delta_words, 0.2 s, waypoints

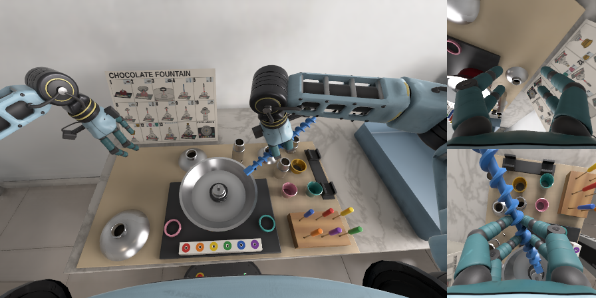R 158 410 309, 34 93 14, 22 6 -97, 9, tips 18 -20 131, 19 5 130, -19 19 130, -19 -7 130. L -298 435 344, 23 97 12, -46 0 89, 58, tips 19 38 131, 19 -37 131, -19 -37 131, -19 37 131. Base. Head -3 54. Camera 643, 0 81 59, 100 0 0

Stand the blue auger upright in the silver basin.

R left 19 up 13 near 12 tipaway 2 cw 25 tipright 9 close 9t500506498i500491495m500488496r500512495 L right 0 tipaway 0 open 1t500501500i500499500m500499500r500500500 B500500500 E499500
